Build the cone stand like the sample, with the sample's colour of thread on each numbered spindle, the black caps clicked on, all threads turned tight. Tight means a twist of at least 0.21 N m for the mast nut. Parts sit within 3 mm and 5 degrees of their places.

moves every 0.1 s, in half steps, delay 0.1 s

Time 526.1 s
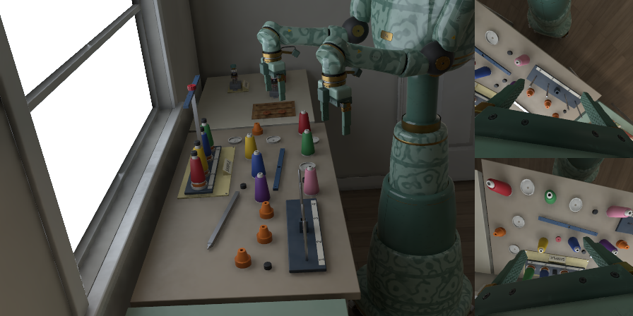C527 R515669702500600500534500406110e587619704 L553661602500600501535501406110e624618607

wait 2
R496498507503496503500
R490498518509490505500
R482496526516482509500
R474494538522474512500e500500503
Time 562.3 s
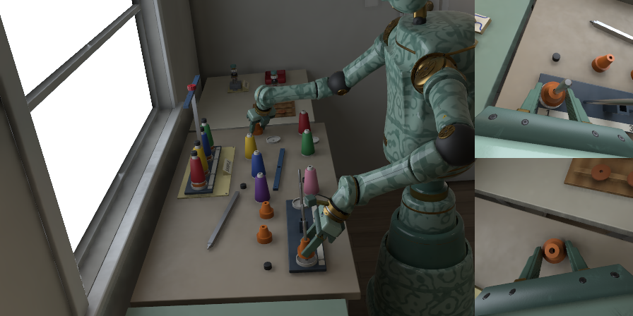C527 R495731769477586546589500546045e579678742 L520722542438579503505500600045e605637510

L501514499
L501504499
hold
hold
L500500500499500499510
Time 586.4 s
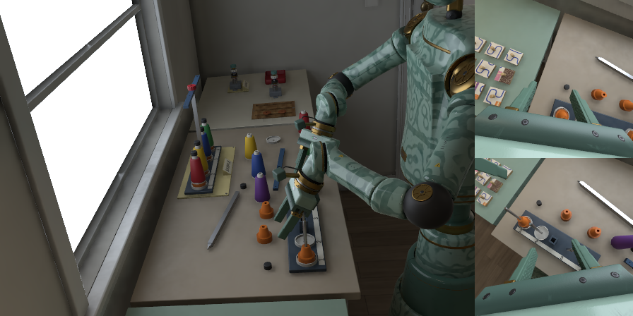C527 R528689586460587472438496578067e568654668 L505693529446584497494500600066e577647469

R470498632504544504500e537488576 L478538617
R469500633504542504500e538484574 L478538620501500499500
R470500632504540504500e540482569 L479538619501498499500
R470500632505540507500 L481540614501498499500
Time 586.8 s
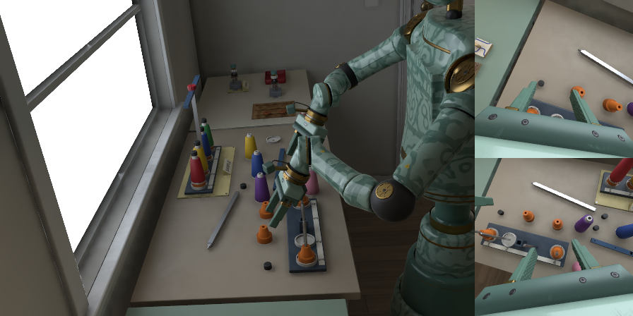C527 R522689614451586488464493593067e576652684 L500701554448585496493500600066e566656491

R469498631503540508500 L481542604501498499500
R470500629501538511500 L487544572
R470498629501538514500 L493542534
R470496629501538517500 L498528509
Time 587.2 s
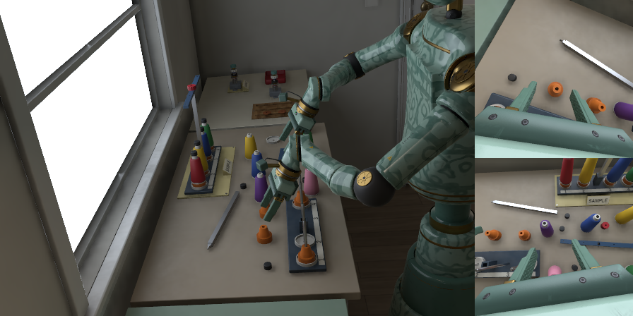C527 R516689641444583504493490599067e585648697 L497710573449586495491500600066e561660512

R471496628501538517500
R470496629499538516500 L501502499
R469498631499538516500
R463500628499536516500
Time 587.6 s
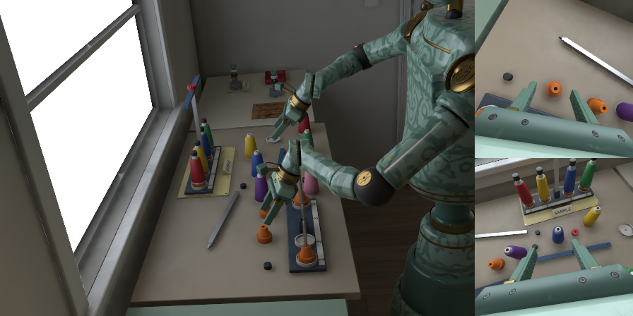C527 R509688668438576520521491597067e594643706 L497713574449586496491500600066e562660513

R455506621499534516500
R445510618499530516500
R438516611499524516500
R435520603499520516500
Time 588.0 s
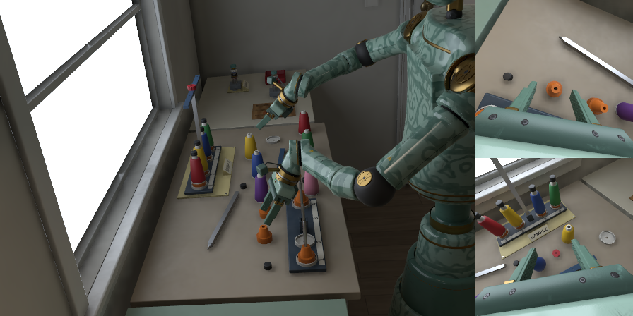C527 R499690694437570534544496590067e597641709 L497713574448586496492500600066e562660513

R437524591499520516500
R456532560
R476536530502504504500
R490524508
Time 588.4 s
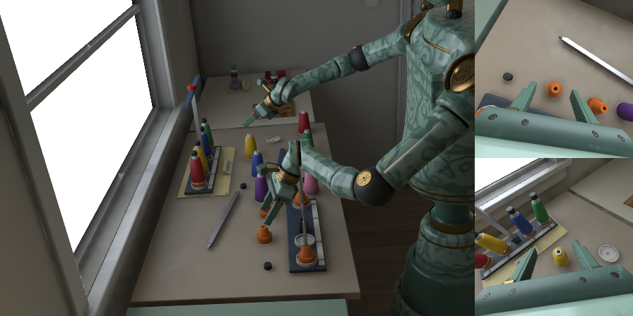C527 R489696711436565541554500584067e593644705 L496713574449586496492500600066e562660513

hold
hold
hold
hold
R501500499
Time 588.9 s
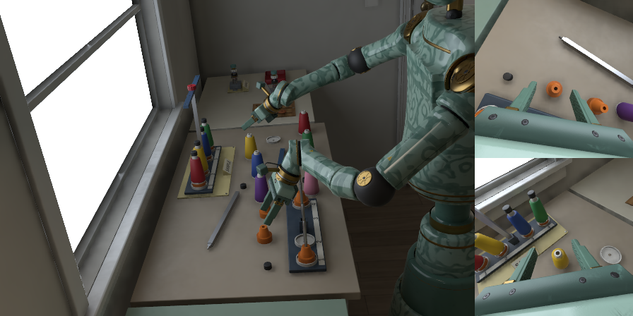C527 R488699711435564541554500584067e592645703 L496713574449586496492500600066e562660513

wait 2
R495526506 L490522508
R488556511499502501500 L479546514
R490572508 L482562511499500499500
R497570503 L490562505
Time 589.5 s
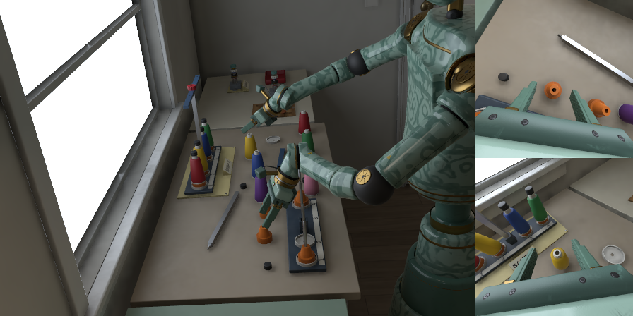C527 R487704712435564541554500584067e590647701 L495718575449586496492500600066e561661516

R501562499 L500556500
R503550497 L501544499
R501528499 L501526501
hold
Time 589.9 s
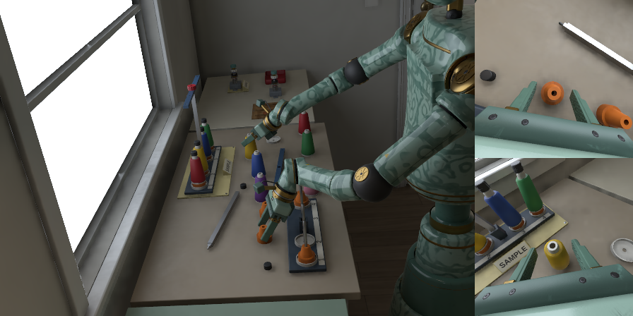C527 R486717712435564541555501584067e587653695 L493729576449586495492501600066e563662522

hold
R501498499500500500468 L501498499501500501473
hold
hold
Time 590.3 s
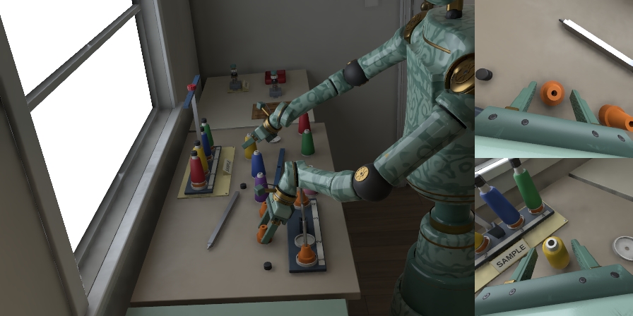C527 R486719712435564542555501584053e587653695 L493731576449586496492500600064e563663522

hold
hold
L500498500500500500493
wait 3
L503468500
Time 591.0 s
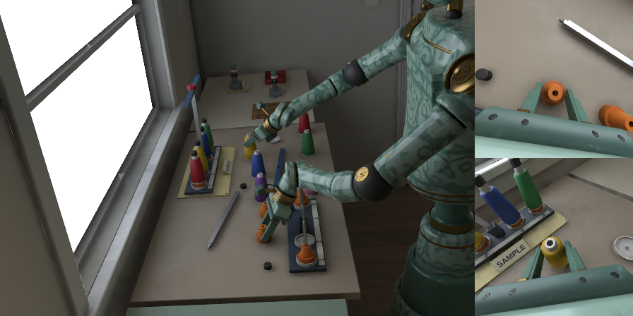C527 R486719712435564542555501584040e587653695 L493730576449586496492500600045e563663522

L504432498500502500500
L512402495
L524384492499504499500
L535376488499506499500
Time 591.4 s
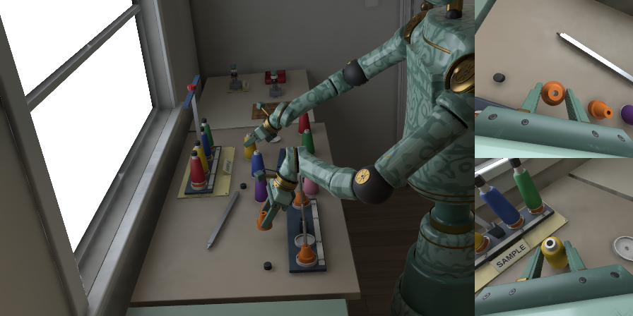C527 R486719712435564542555501584040e587653695 L495716575448586497493500600045e562661517

L540376485499508499500e488476454
L546378482499508499500
L551386479499510499500
L578426470499514499500
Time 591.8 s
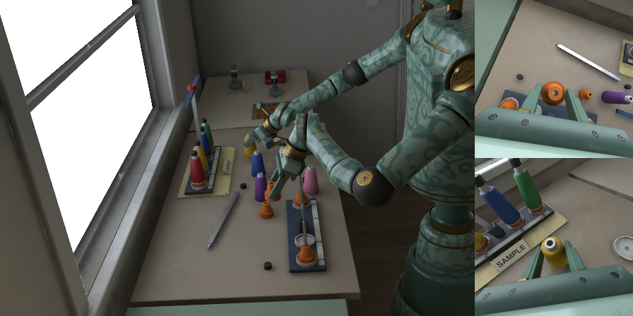C527 R486719712435564542555501584040e587653695 L504690572449586500499500600045e560657507

L603468461499520499500
L615502453499522499500
L610522456499520499500
L582530469499514499500
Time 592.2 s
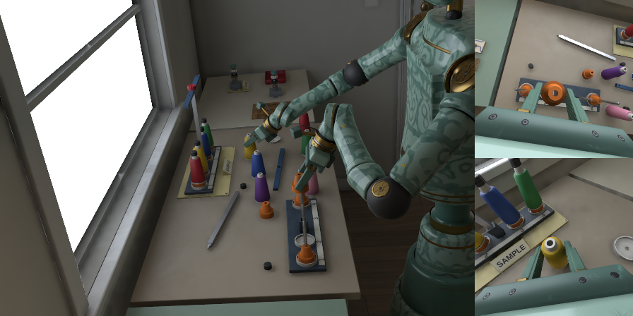C527 R486719712435564542555501584040e587653695 L524684563448585506513500599045e565656493

L556528480499510499500
L528518490
L511508497501502499500
L503502500
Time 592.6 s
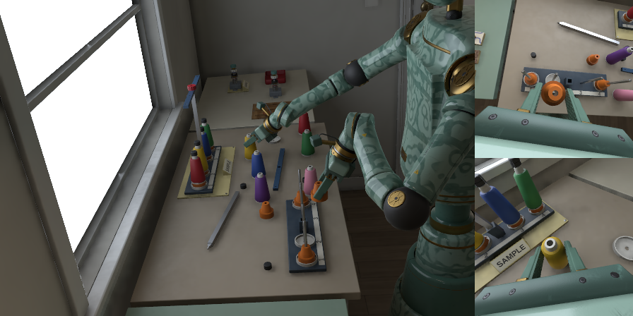C527 R486719712435564542555501584040e587653695 L534689560449586509518501598045e572658485

hold
hold
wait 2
L475502504
L450504511499500501500
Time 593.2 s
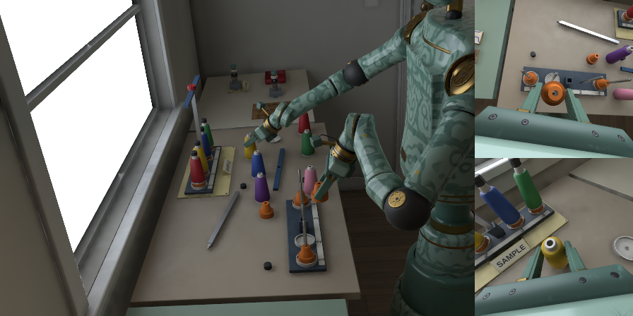C527 R486719712435564542555501584040e587653695 L534689560450586510519500598045e572658485

L441504514
L451504513
L473510506
L492516500
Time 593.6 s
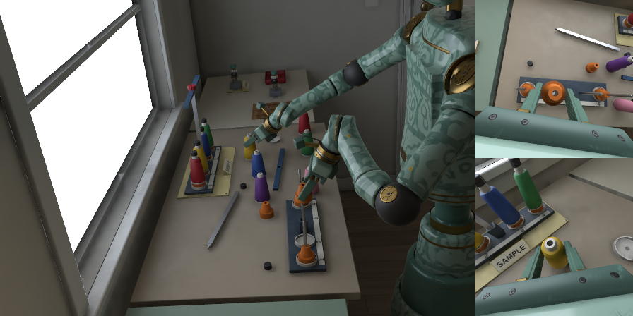C527 R486719712435564542555501584040e587653695 L522691563450586509519501598045e569657488

L500522500
L503526500
L503536500
L501546499e521520500
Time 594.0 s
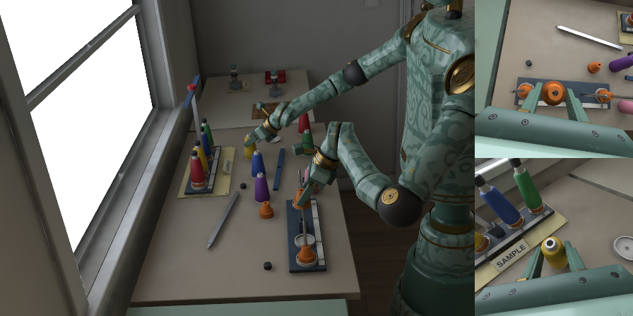C527 R486719712435564542555501584040e587653695 L522696563449586509519501598045e570659489

L501564499
L501578499
L500586497
L500584497
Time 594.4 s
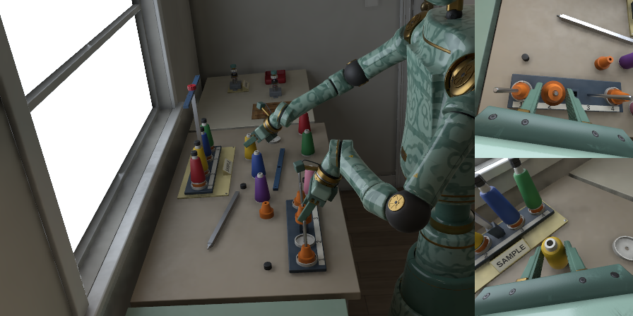C527 R486719712435564542555501584040e587653695 L522710563449586509519500598045e574663489

L500568497
L500552497
L500538497
L500528497
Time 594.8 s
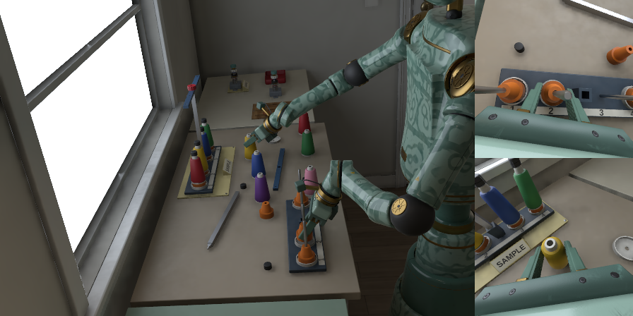C527 R486719712435564542555501584040e587653695 L522724563449586510519500598045e577667491

L500516497
hold
hold
L500500497500500500510
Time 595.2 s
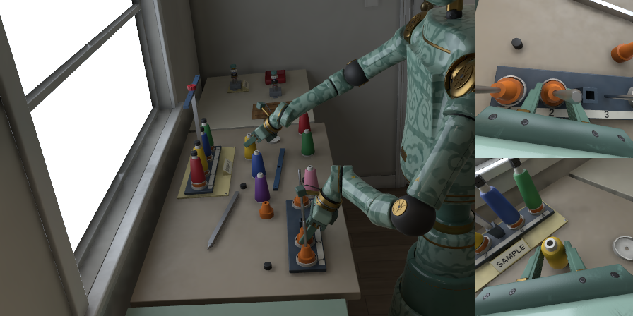C527 R486719712435564542555501584040e587653695 L522726563449586510519500598045e577667491

hold
hold
hold
R501494501 L500492500
R501466499 L501464501
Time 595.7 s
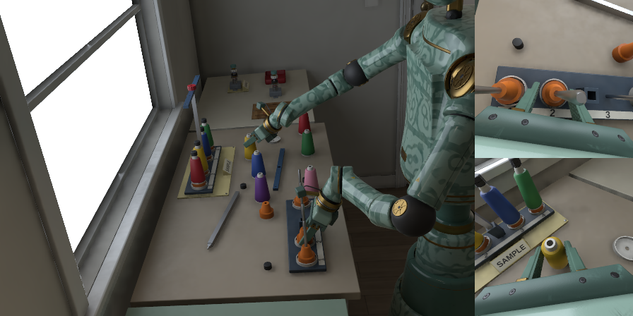C527 R486719712435564542555501584040e587653695 L522727562449586510519500598055e577667491

R503432494500498500500 L501432501
R509402475500494497500 L500398500
R516386455498488496500 L499376499500500500489
R519384439500484494500 L497372489499498499500
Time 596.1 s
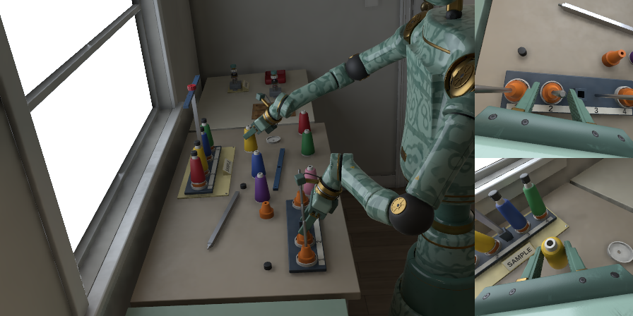C527 R487707710435564540553500585040e590649700 L522714563449586510519500598055e575664489

R523390429500482494500 L489382471500496497500
R527400414498480493500 L471420434500492494500
R533416398497476495500 L458460397499488489500
R536442382497470495500 L450488377499486486500
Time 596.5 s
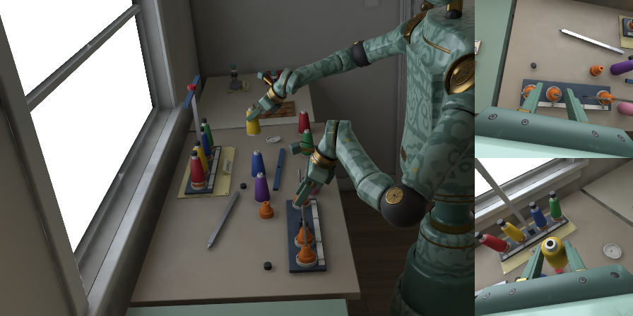C527 R492684696433567531542499591040e594640708 L519691556450586508516500599044e570655484

R541464370498464493500 L448496372501486487500
R544484367500462494500 L448500375499488489500e527468449
R545496363498462496500 L448502375499488489500
R545500363497462495500 L452508379498486490500
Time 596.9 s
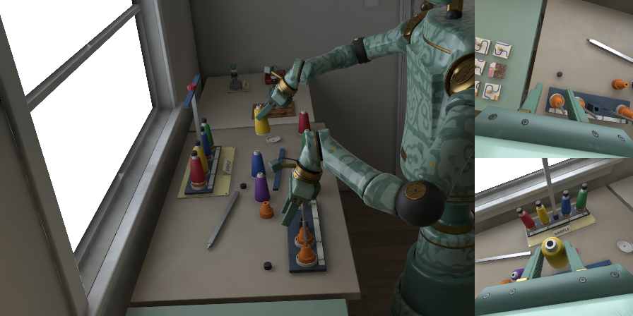C527 R500675670430570515519499598040e594638708 L508690530458591504507499600044e575646471

R544500365497462495500 L454510386498486490500
R545500363497462497500 L464514411498490493500
R545500363497464500500 L476514440498492496500
R547500364497464503500 L490510469
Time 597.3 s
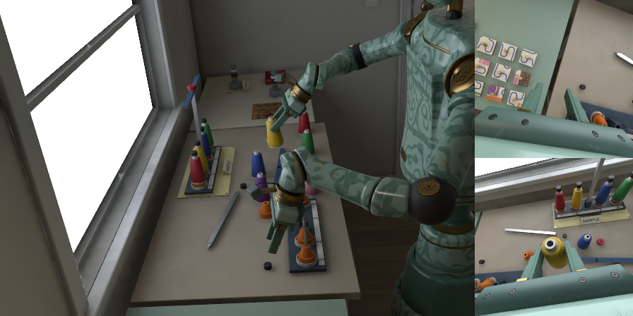C527 R509676642431572495493500600040e589643703 L498692507465594500498500600044e577642466

R547498367497464503500
R547498367497462503500
R548498366496462504500
R547500367497460506500
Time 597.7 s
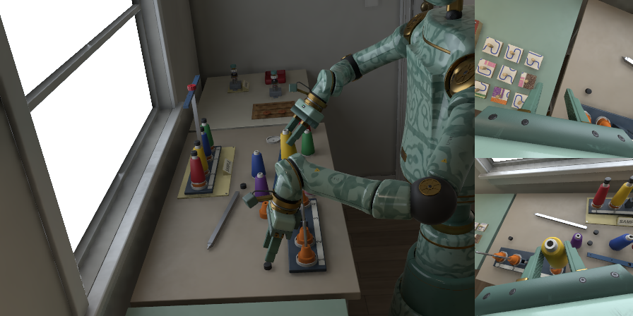C527 R518676614434571476467501594040e581649693 L497693503465594498496500600044e578642466

R549502364497460506500
R548502369496464507500 L500498500
R546504377496470507500
R536504403497478506500
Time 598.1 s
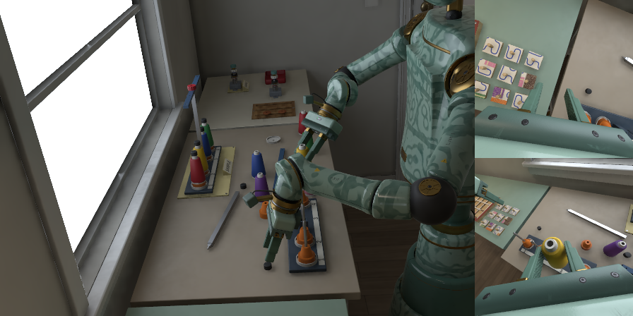C527 R528676586440567457443501582040e574655679 L497693504465594498496501600044e578642466

R526504432496484504500
R512502465
R505500491499496501500
hold
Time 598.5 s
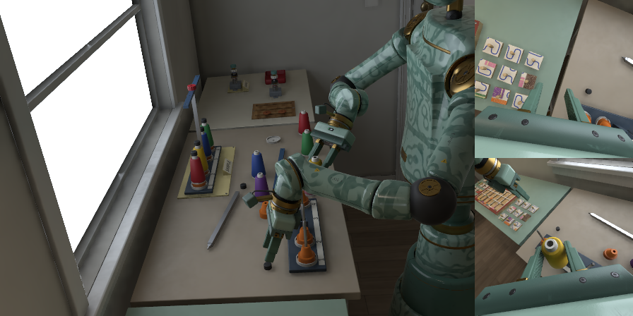C527 R533677571443564449433500575040e571658669 L497693503465594498496500600044e578642466

hold
hold
hold
hold
R475502480501500499500
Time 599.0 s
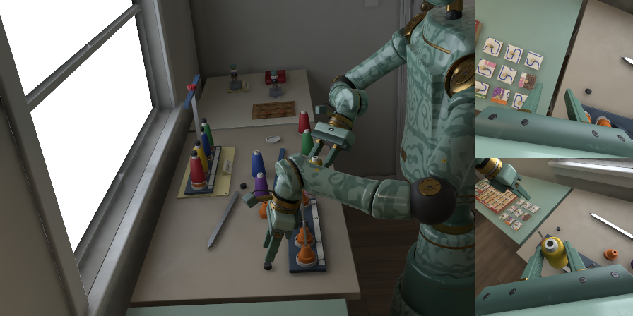C527 R533677571443564448433500574040e571658669 L497693503465594498496500600044e578642466

R451504459e479494454
R445504451503500497500
R454506459
R473510476
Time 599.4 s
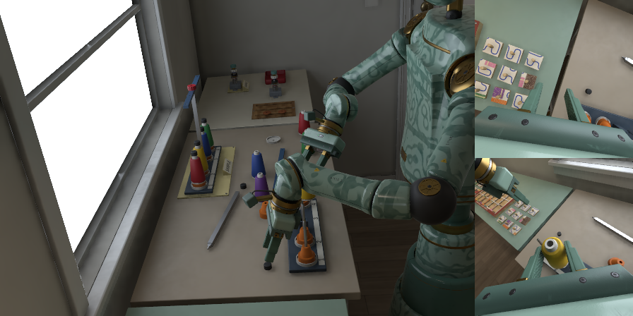C527 R524678563445566449433500574040e567656662 L497693503465594498496500600044e578642466

R491516492
R500520500
R501526501
R501540501
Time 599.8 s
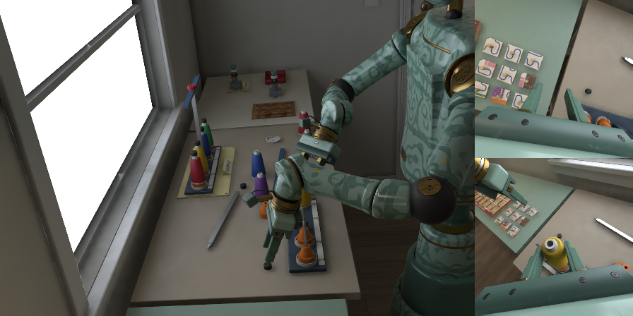C527 R522682561445566449433500574040e566656658 L497693504465594498496501600044e578642466

R501556501
R501574501
R501586501
R501582501
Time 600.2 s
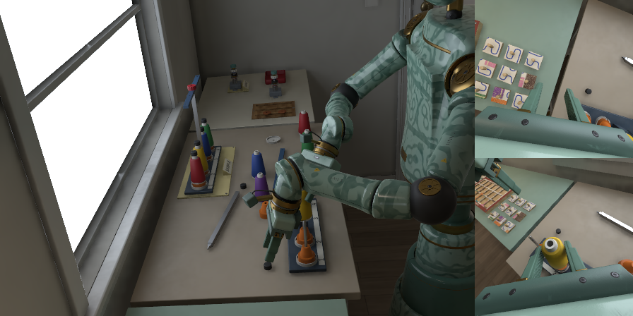C527 R522695561445566449433500574040e570660659 L497693504465594498496501600044e578642466

R501568501
R501548501
R503534500
R503516500
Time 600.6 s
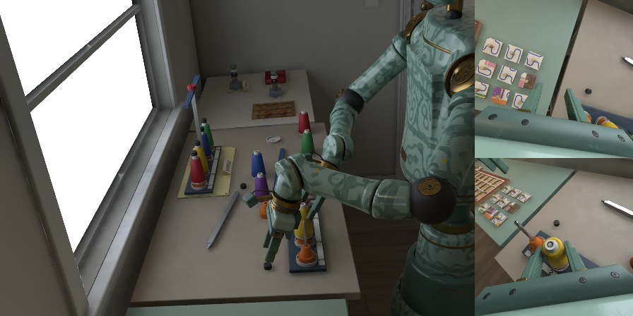C527 R522708561444566449433500574040e573665657 L497693503465594498496501600044e578642466

R501506501
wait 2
R501500501500500500514
hold
R500500500
hold
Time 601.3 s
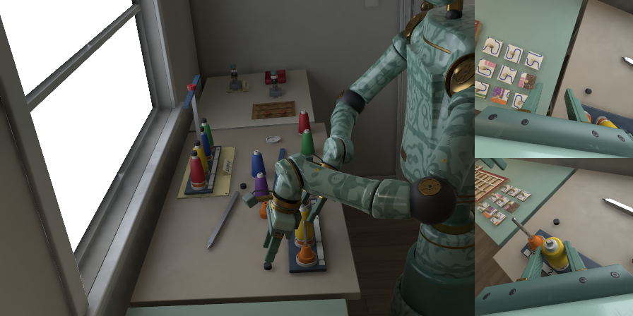C527 R522710561444566449433501574040e574666657 L497693503465594498496500600044e578642466

hold
hold
hold
hold
R507484507e506504508 L501508514501494499500
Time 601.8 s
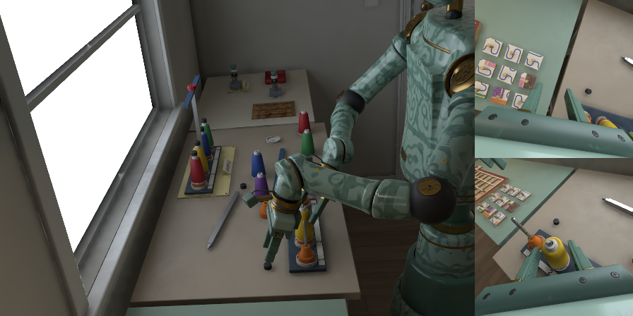C527 R522710561444566449433501574054e574666657 L497693504465594498496500600044e578642466

R521460519 L502522537503482494500
R539438538500502497524 L501538565505468491500
R554424554500506497500 L502550588508456488500
R565436574503514494500 L503558602506450487500
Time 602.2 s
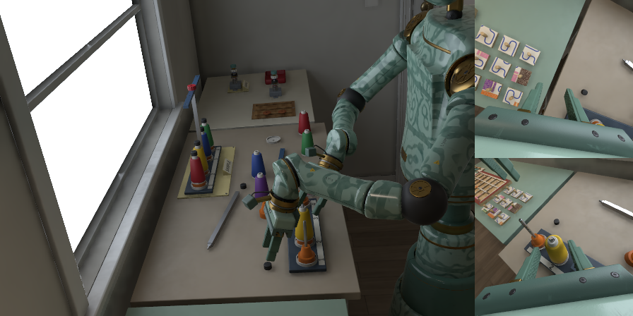C527 R526703565445566449433501574062e575665662 L497698510469595496484499599044e574645471

R567466596504526490500 L503560605504448487500
R547490615504534490500 L503560602504446487500
R518500629504536490500 L504562598502444489500
R495502638502538491500 L504558576502456491500
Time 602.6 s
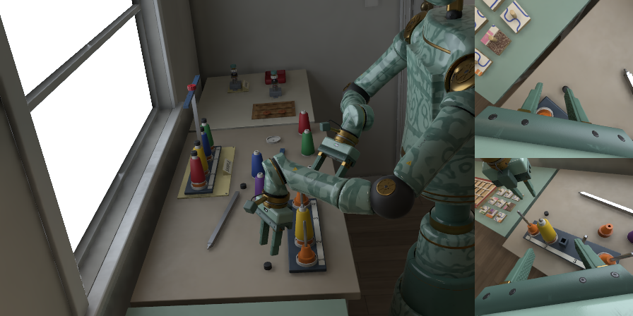C527 R539694583441570460446503584078e583666676 L497710532481598491449498586044e564653490

R485502640504536493500 L501552544500478497500
R483502638504534493500 L501538517
R483500638504534493500
R483502638503534494500
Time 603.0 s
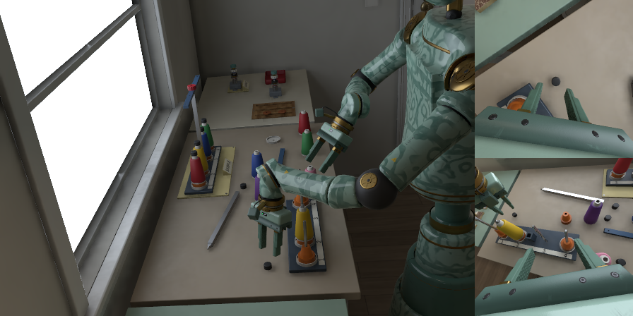C527 R537695612437574476468504595078e593659693 L498721543488598488433501574044e561657504

R485502637503532494500
R485502640503532494500
R485500640504534496500
R486500638504534498500
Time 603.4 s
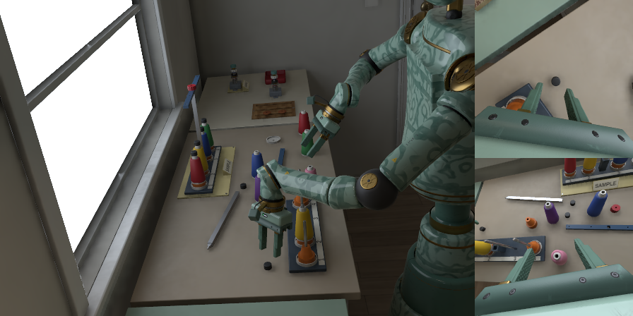C527 R533695640437577492491503600078e603647708 L498722543487598488433500574044e561657504

R486498635504532501500
R484498634503532503500
R485498637503534503500
R485498637503534503500
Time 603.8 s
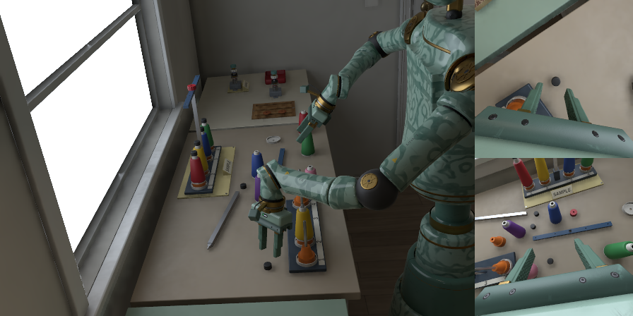C527 R530695669437577509515501599078e612635716 L498722543487598488433500574044e561657504

R486498638504532504500
R487502634504534504500
R484506634504536504500
R477518630503534503500
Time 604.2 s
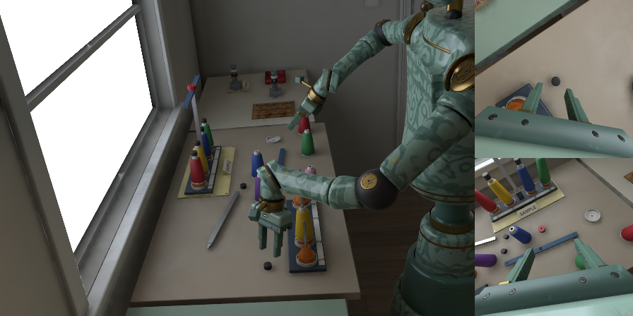C527 R527695698439575525538500592078e618627719 L498722543487598488433500574044e561657504

R468532625503526503500
R461546615503520505500
R455556607503516505500
R454566596504514504500
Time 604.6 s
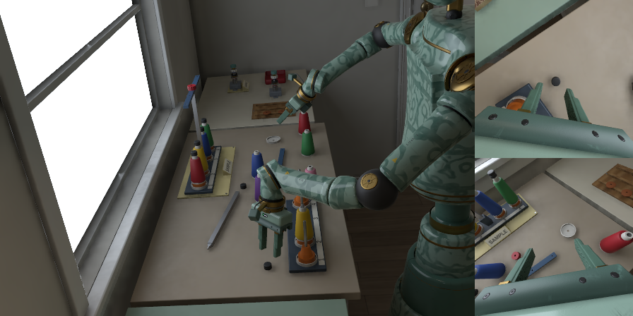C527 R521701724444573538556500583078e615630718 L498722543487598488433500574044e561657504

R454572587504514504500
R464570564503512503500
R479562532
R492546509 L501500499
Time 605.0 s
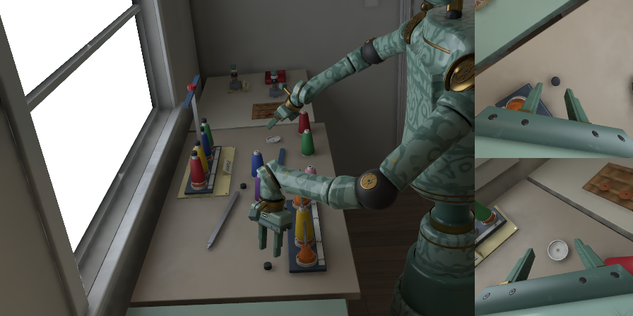C527 R512715743447571545564500576078e605642711 L498722543487598488433500574044e561657504

R499522499
hold
hold
hold
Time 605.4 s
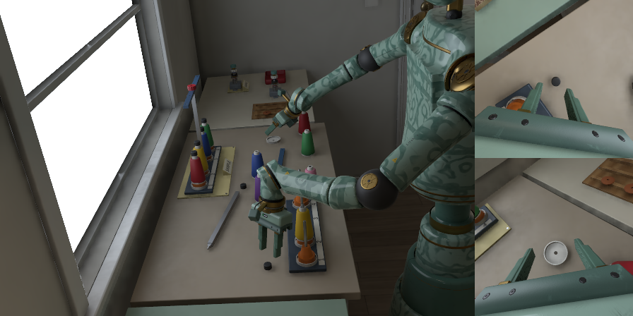C527 R511721745447571546565499576078e602646708 L498722543487598488433500574044e561657504

hold
R493524502500500503500 L491526498
R486546504 L483550495503500500500
R487552502 L486558498
R494538500 L493546499
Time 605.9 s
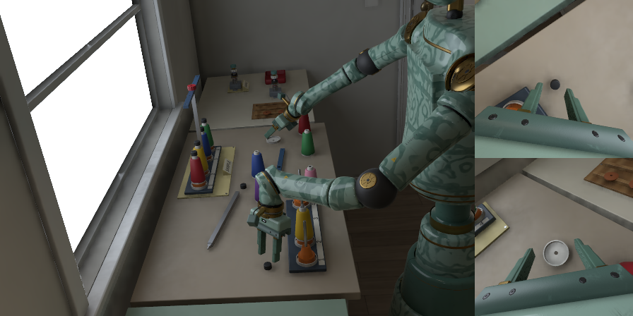C527 R510726745446571546565500576078e599649705 L496727542488599489433500574044e561658507

R500520500 L500526500499500501500
L501508499
hold
R501500499
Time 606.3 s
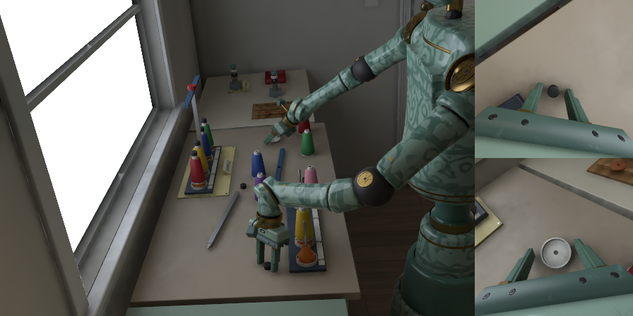C527 R509732745446570546565500576078e596652701 L495733542487599489433500574044e561659510

R501500499500500500474 L500500500500500500469
hold
hold
hold
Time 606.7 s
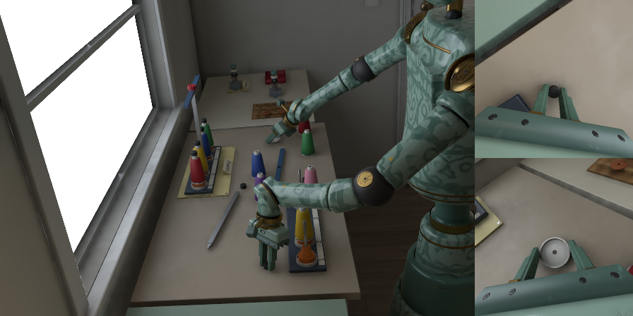C527 R509732745446570546565500576057e596652701 L495734542487599488433500574021e561659511

hold
R500498500500500500494
hold
L501498499
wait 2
R504470496
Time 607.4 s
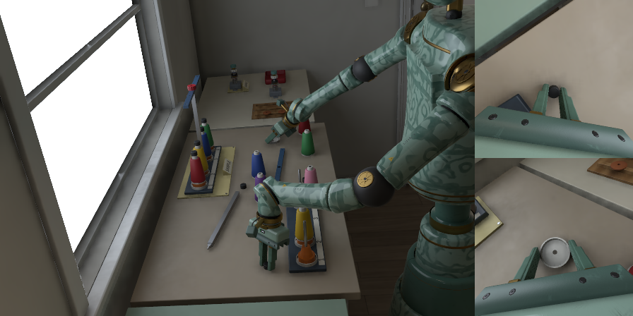C527 R509732745446571546565500576057e596652701 L495733542487599489433500574021e561659510

R509440487500498500500
R525424458499494499500
R540424426497488497500
R547424405498486496500
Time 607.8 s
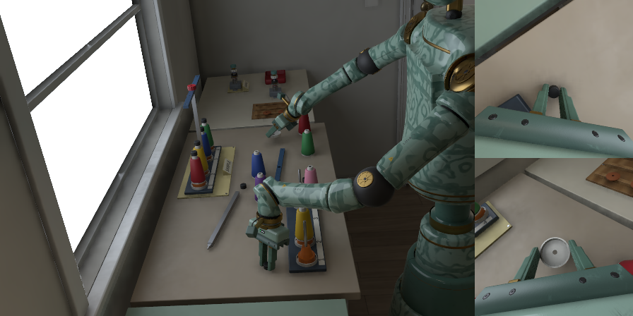C527 R511722741445571545564500577057e603647708 L495734542487599488433500574021e561659510

R549428401498486496500
R547436394498484496500
R545446387497482495500
R539458379497476495500
